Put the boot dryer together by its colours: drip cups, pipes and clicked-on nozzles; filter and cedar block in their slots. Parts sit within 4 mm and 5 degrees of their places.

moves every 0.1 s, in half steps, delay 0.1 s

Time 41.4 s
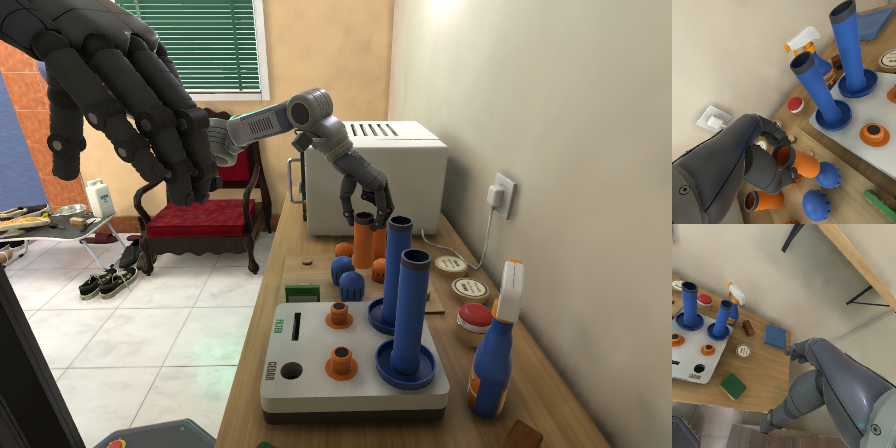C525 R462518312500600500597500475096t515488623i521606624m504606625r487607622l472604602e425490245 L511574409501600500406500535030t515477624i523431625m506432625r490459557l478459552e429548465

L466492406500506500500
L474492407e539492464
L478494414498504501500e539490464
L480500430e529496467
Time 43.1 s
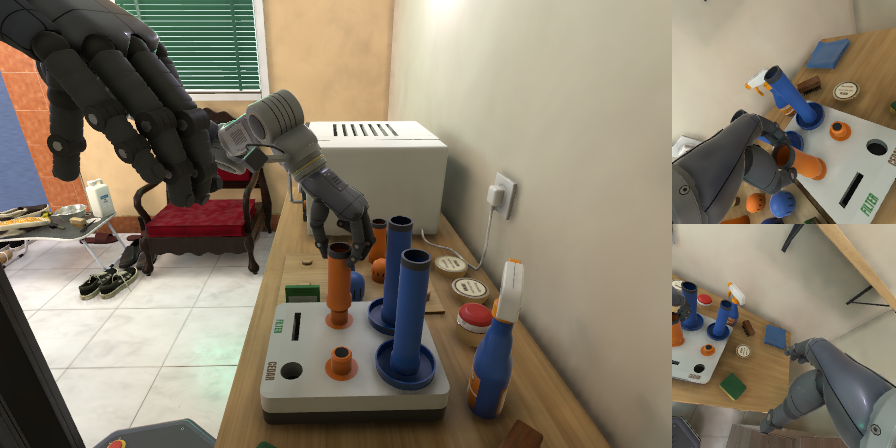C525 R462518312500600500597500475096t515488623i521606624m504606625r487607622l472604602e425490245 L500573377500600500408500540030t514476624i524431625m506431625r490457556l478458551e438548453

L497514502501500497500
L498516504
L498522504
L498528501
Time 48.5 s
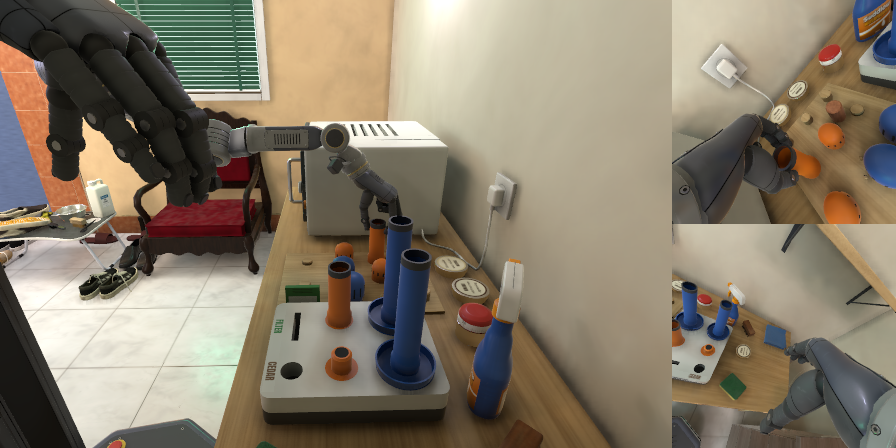C525 R462518312500600500597500475096t515488623i521606624m504606625r487607622l472604602e425490245 L525595449500600500404500528032t515480625i524432626m506432626r490460566l478461560e424548469

L497442495t503475493i498512497r500500497l501499497
L491422473t502475493i498514496m499514495r500500497l501499497
L485416446t502476493m500514495e510476510
L481420428500502500500r500500497l500500498e516476507
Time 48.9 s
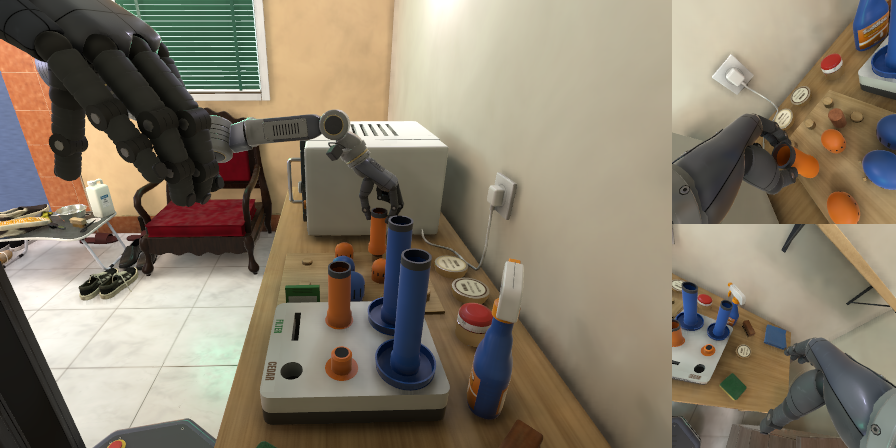C525 R462518312500600500597500475096t515488623i521606624m504606625r487607622l472604602e425490245 L524585447500600500404500528030t515476624i524431625m505432625r490460562l479460556e424546470

L480428417498504501500r500500497l500500498e522478501
L479434413498504501500e528480493
L478436411500504500500e532478488
L478440406500504500500r500499498l500499498e538476485
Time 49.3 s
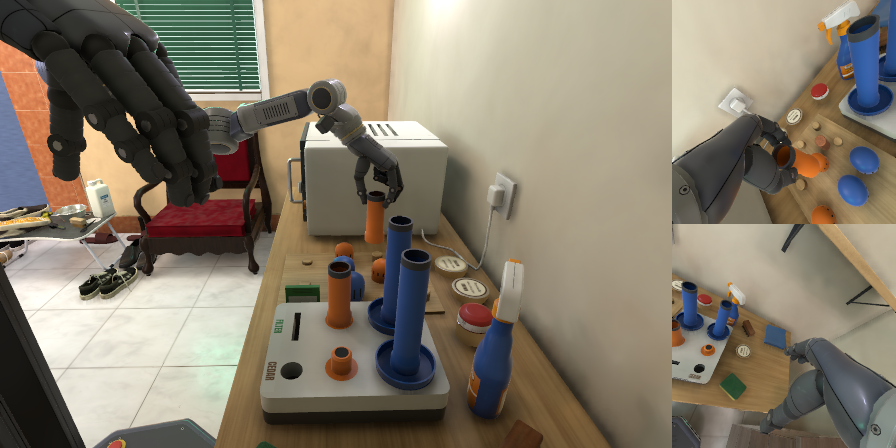C525 R462518312500600500597500475096t515488623i521606624m504606625r487607622l472604602e425490245 L520569429500600500405500530030t515477624i524431625m506432625r490460559l479460553e428541471

L477444405e542474480
L477450405500504500500e543474475
L476456403r499499499l500499499e545476469
L474464399498504501500e547478461
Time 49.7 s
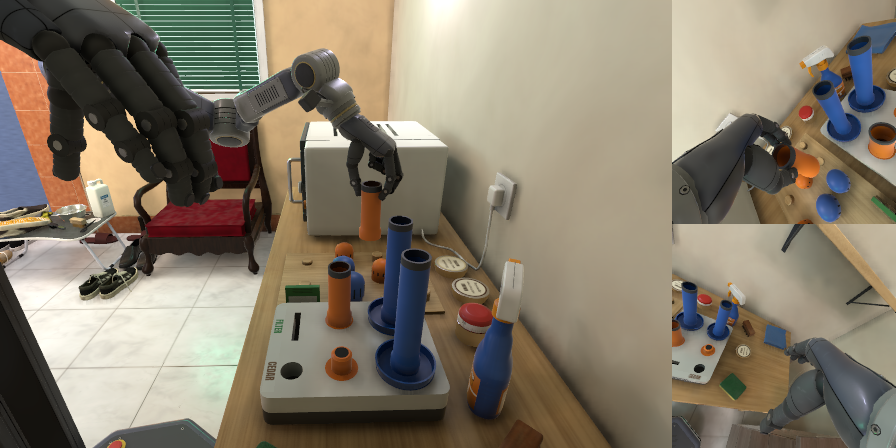C525 R462518312500600500597500475096t515488623i521606624m504606625r487607622l472604602e425490245 L515557408500600500405500533030t515477624i524431625m506432625r491459557l479459551e437535466

L475470397498504501500e547480454
L474478395500504500500m500513496r500498500e546480448
L473486393500504500500e543484443
L473498393500504500500e538490438
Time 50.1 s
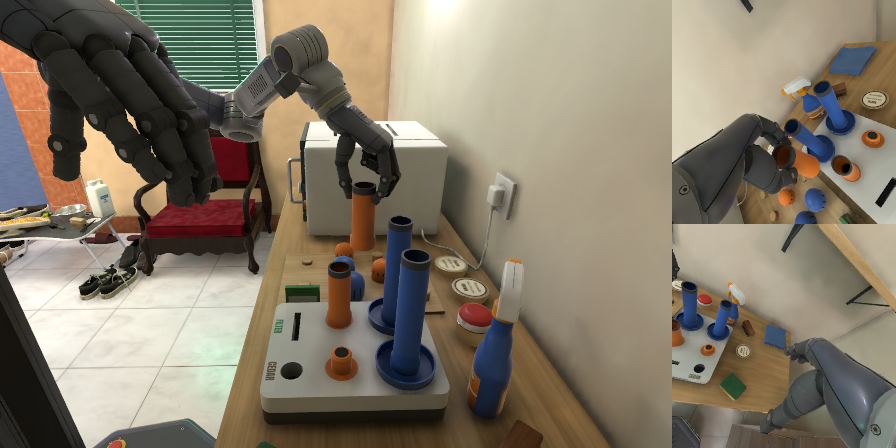C525 R462518312500600500597500475096t515488623i521606624m504606625r487607622l472604602e425490245 L509550386500600500406500535030t515477624i524431625m506432625r490458556l478459551e447531456

L474510395500504500500e534494434
L475528401500504500500e525504435
L476546410497504499500e514514441
L479568429t501475493
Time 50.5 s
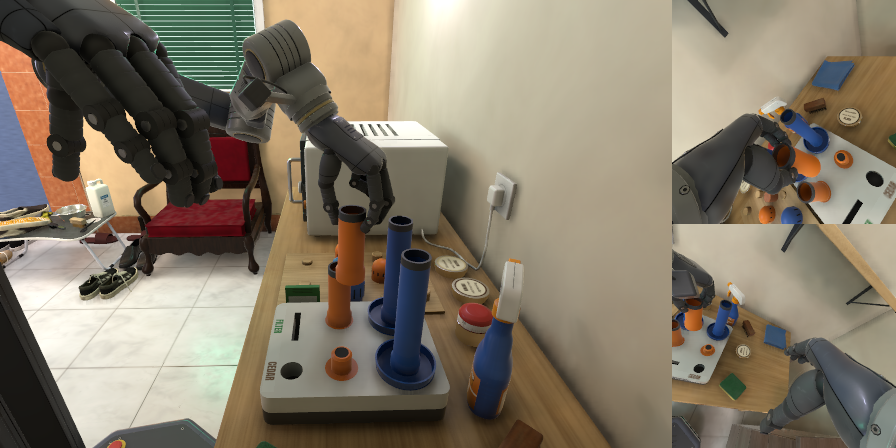C525 R462518312500600500597500475096t515488623i521606624m504606625r487607622l472604602e425490245 L504553362500600500407500538030t515477624i524431625m506432626r490457556l478459551e454529442

L485580451499502498500
L491576473
L496558489500502500500
L496532498
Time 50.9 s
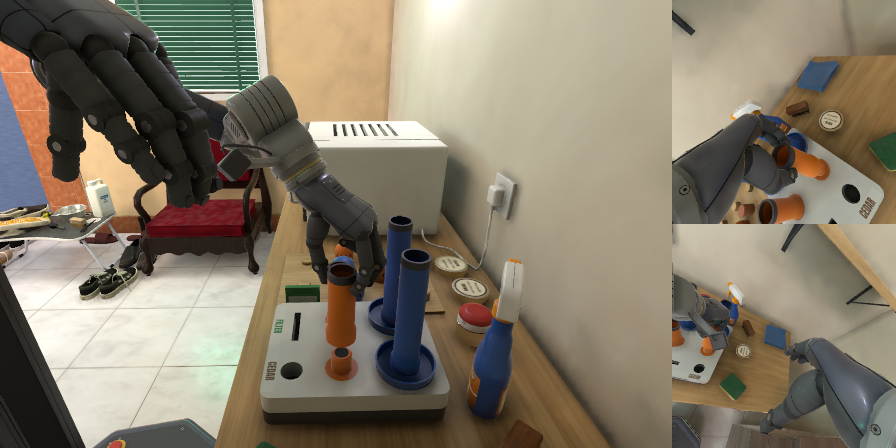C525 R462518312500600500597500475096t515488623i521606624m504606625r487607622l472604602e425490245 L501570350500600500408500540030t515477624i524432625m506432626r490457556l478459551e453538434

hold
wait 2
L499498503
hold
L498498504
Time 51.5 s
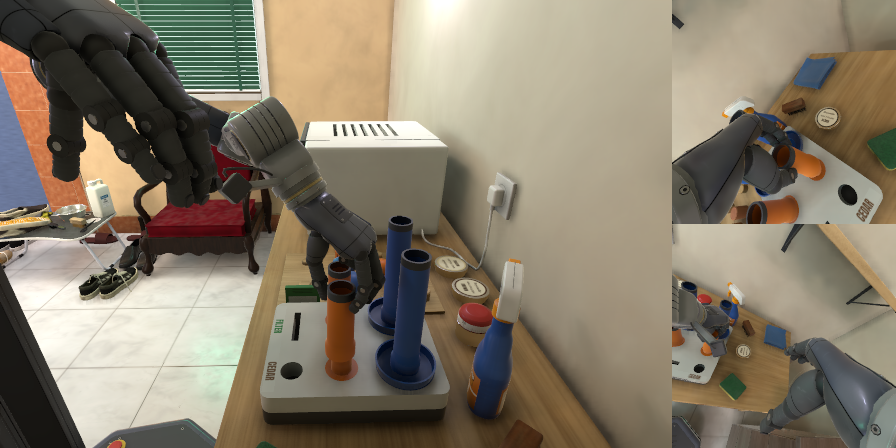C525 R462518312500600500597500475096t515488623i521606624m504606625r487607622l472604602e425490245 L501573350500600500408500540030t514477624i524432625m506432626r490457556l478459551e452539434

L499498505
hold
hold
hold
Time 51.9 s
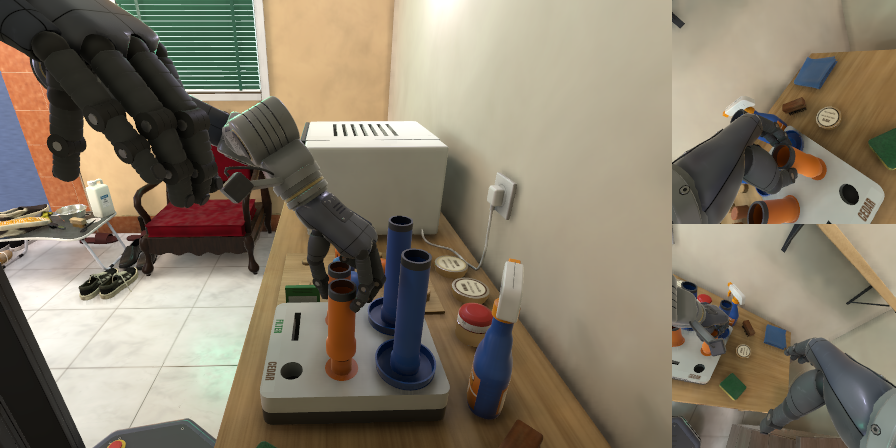C525 R462518312500600500597500475096t515488623i521606624m504606625r487607622l472604602e425490245 L501573350500600500408500540030t514477624i524432625m506432626r490457556l478459551e452539434

L498502501502500499500
L499508503502500496500
L498512501e501500502
L497516502
L497522502
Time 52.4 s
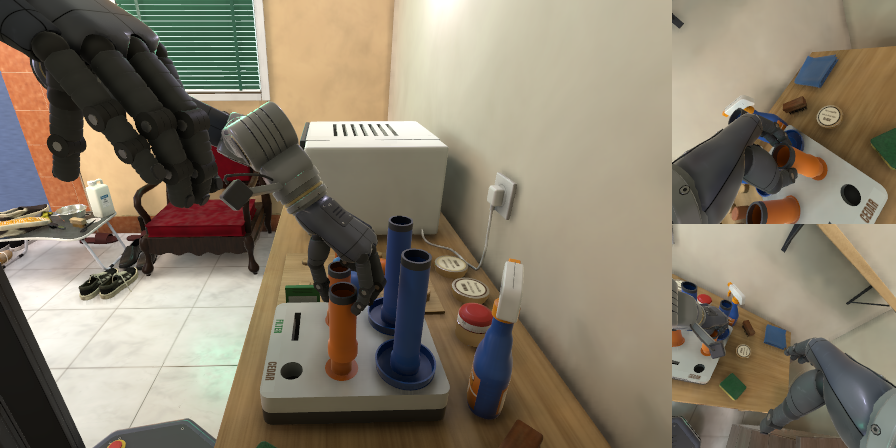C525 R462518312500600500597500475096t515488623i521606624m504606625r487607622l472604602e425490245 L501575350501600501408501540030t514477624i524432625m506432626r490457556l478459551e452539435

L497530502
L498528501
L499520503
L498512501
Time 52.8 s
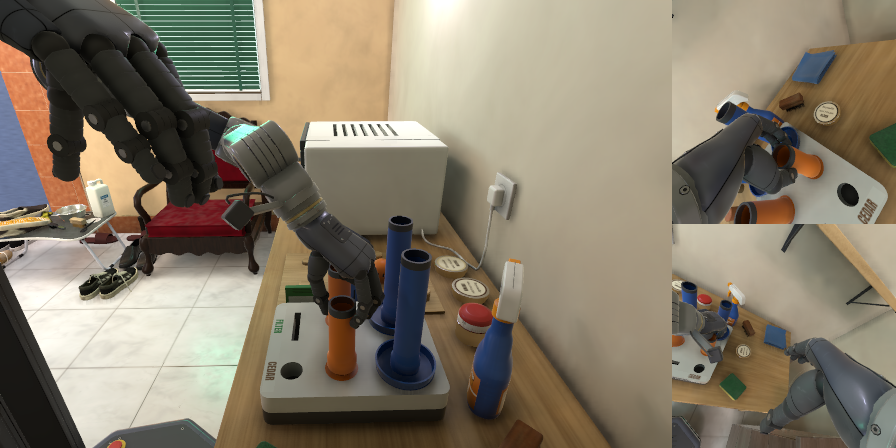C525 R462518312500600500597500475096t515488623i521606624m504606625r487607622l472604602e425490245 L501581350501600501408501540030t514477624i524432625m506432626r490457556l478459551e450542435

hold
hold
hold
Lt501487497i499507498m500507497
L498498504t499500500i500501500m500501500
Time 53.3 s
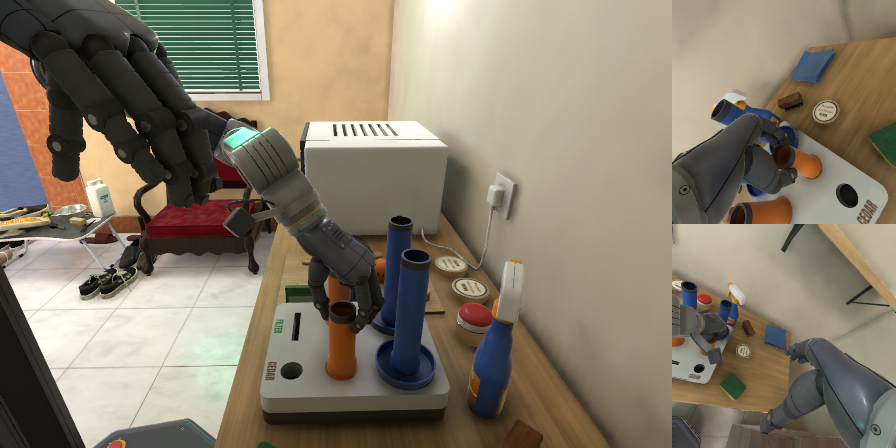C525 R462518312500600500597500475096t515488623i521606624m504606625r487607622l472604602e425490245 L501582350501600501408501540030t514477624i524432625m506432626r490457556l478459551e450542435

L498496504t500501500i500498500m500498500
L498496501t500502500i500497500m500497500
L498496501t500503500i500496500m500496500
L498490501t500507500i500492500m500491500r500501502l500501501
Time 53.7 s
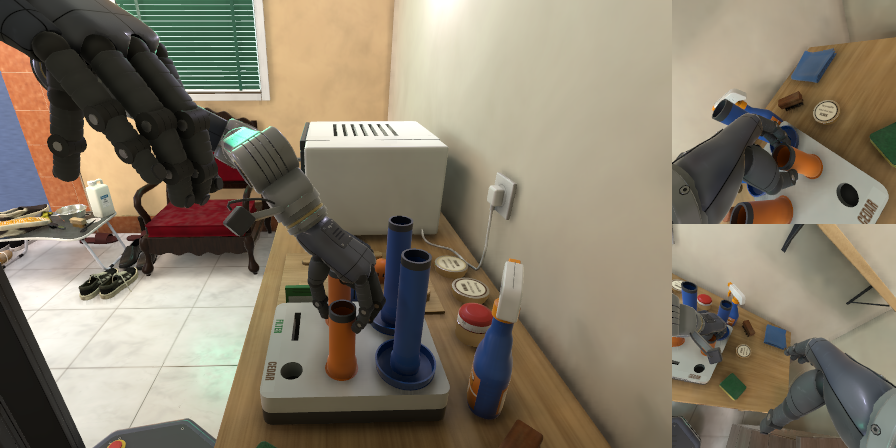C525 R462518312500600500597500475096t515488623i521606624m504606625r487607622l472604602e425490245 L501582350501600501408501540036t514480624i524429625m506429626r490457556l478459551e450542435

L497466502t501514500i500485500m500484500r500500504l500502505
L496440509r500501504l500501504e515470505
L493436536i500491500r500501503l500501503
L490444566t500503500m501497499r500503504l501501504
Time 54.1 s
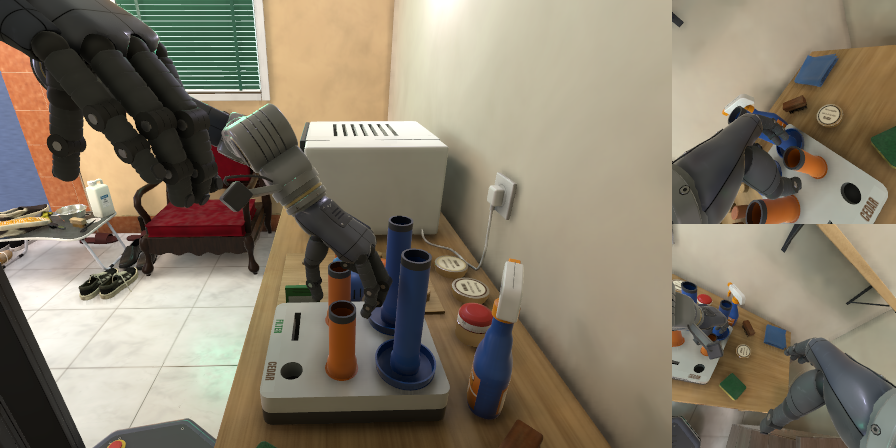C525 R462518312500600500597500475096t515488623i521606624m504606625r487607622l472604602e425490245 L501573352502600501408501540062t515492624i524415625m506415626r490458560l478460555e452539435

L487468589r500502505l501501504
L487492600l501500504e461510576
L489508601e452512576
L493514599r500500501
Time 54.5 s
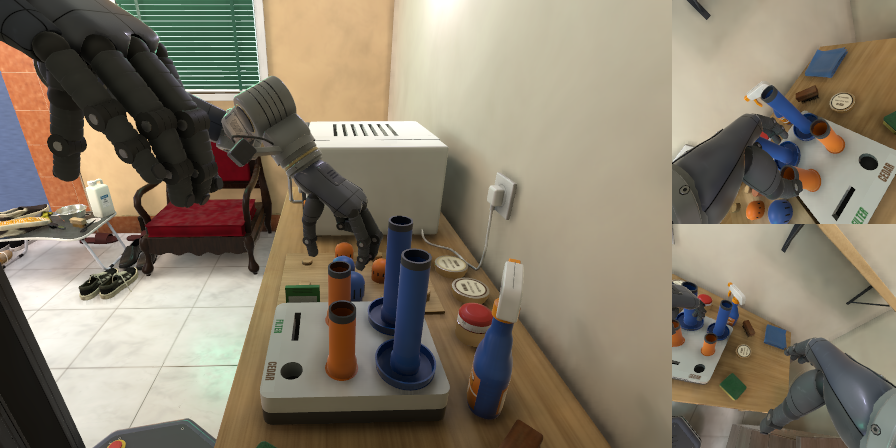C525 R462518312500600500597500475096t515488623i521606624m504606625r487607622l472604602e426490245 L499568372502600501408501540065t515494624i524413625m507413625r490460565l479461559e447539450

L500516599501498502500
L510516601501494502500
L522516598500492500500e453506543
L532516595500490500500e463500535
